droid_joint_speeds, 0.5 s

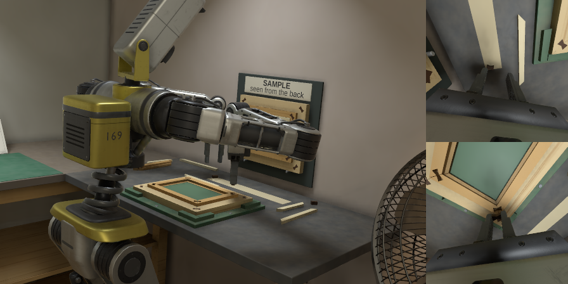R joints 79 36 -80 119 84 -98 -53, 358 -102 950, 0 0 -100, 70 71 0, 19. L joints 91 30 -96 75 -88 85 -67, 535 169 937, -1 0 -100, -93 37 1, 42. Torso joints 415. Base. Camera -720 -1091 1339, 69 70 -19, 72 -69 7

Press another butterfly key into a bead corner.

[-0.01, -0.02, -0.01, -0.02, -0.01, 0.00, 0.00, 1.00, -0.02, -0.08, 0.00, -0.22, 0.00, -0.02, -0.07, 0.62, 0.000, 0.000, 0.000, 0.000]
